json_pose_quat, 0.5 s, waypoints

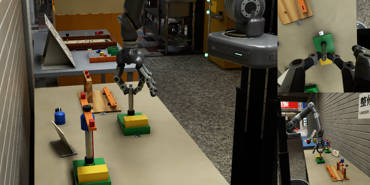R 324 -346 153, 0 0 -100, -78 63 0, 12, tips 0 -19 175, 30 97 175, 0 17 178, -30 95 176. Base. Camera 1268 1160 714, -52 -80 -31, -84 55 -1
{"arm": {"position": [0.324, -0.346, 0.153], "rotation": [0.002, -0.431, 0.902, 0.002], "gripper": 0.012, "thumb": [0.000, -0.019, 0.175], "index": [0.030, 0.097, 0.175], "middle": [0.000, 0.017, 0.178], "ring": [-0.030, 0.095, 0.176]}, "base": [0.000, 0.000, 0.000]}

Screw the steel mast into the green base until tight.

{"arm": {"position": [0.320, -0.350, 0.154], "rotation": [0.000, -0.429, 0.903, 0.000], "gripper": 0.029, "thumb": [0.000, -0.027, 0.176], "index": [0.030, 0.113, 0.166], "middle": [0.000, 0.025, 0.178], "ring": [-0.030, 0.114, 0.165]}, "base": [0.000, 0.000, -0.001]}
